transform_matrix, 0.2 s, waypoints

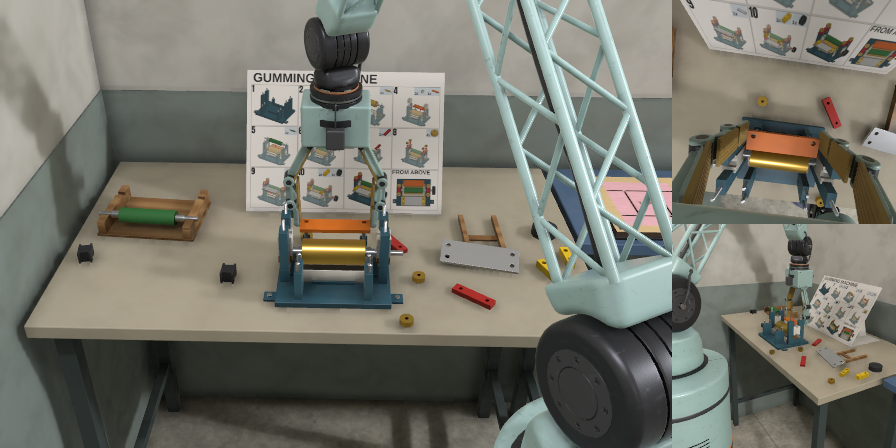R 337 -609 914, 0 0 -100, -100 0 0, 131. Base. Camera 319 509 1627, 1 -84 -55, -100 -2 1
matrix: -0.001 -1.000 -0.003 0.337 -1.000 0.001 0.004 -0.609 -0.004 0.003 -1.000 0.914; gripper: 0.131
base: 0.000 0.000 0.000

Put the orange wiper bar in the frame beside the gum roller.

matrix: -0.001 -1.000 -0.003 0.337 -1.000 0.001 0.005 -0.608 -0.005 0.003 -1.000 0.910; gripper: 0.122
